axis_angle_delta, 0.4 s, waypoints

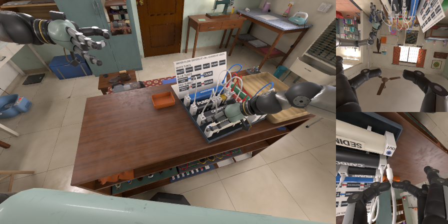R 522 -183 988, 31 53 -79, -81 58 7, 1, tips 0 -11 130, 23 78 145, 0 7 131, -23 78 145. L 535 239 1316, 22 -96 -17, 97 23 -1, 43, tips 0 31 129, 23 -102 129, 0 -29 131, -23 -103 129. Base. Head 6 50. Camera 130 8 1475, 63 6 -77, 10 -100 0

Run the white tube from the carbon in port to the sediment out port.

right position: -0.8 -1.2 0.1; rotation: 0.06 0.01 1.00 7.5; gripper: 0.0; thumb: 0.0 1.1 -0.7; index: 0.0 0.0 0.0; middle: 0.0 -1.7 -1.1; ring: 0.0 0.0 0.0
left position: 0.0 0.0 0.0; gripper: 4.3; thumb: 0.0 0.0 0.0; index: 0.0 0.0 0.0; middle: 0.0 0.0 0.0; ring: 0.0 -0.1 0.0
base: 0.0 0.0 0.0
